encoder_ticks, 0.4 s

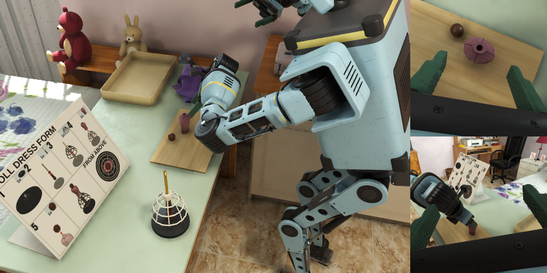R joints 40 67 -12 132 -62 29 -54, 440 -181 398, 43 90 -7, 88 -40 27, 110. L joints 75 15 -70 100 18 -109 -94, 527 88 125, 49 30 -82, 40 -91 -9, 80. Torso joints 431. Base. Camera -107 1126 1040, 37 -66 -66, -88 -48 -2
2502,2806,1912,3547,1340,2381,1428,110,2903,2222,1249,3186,2257,811,979,80,431,0,0,2048

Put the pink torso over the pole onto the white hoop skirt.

2502,2806,1913,3547,1340,2381,1428,110,2885,2223,1231,3105,2235,892,974,80,431,0,0,2048
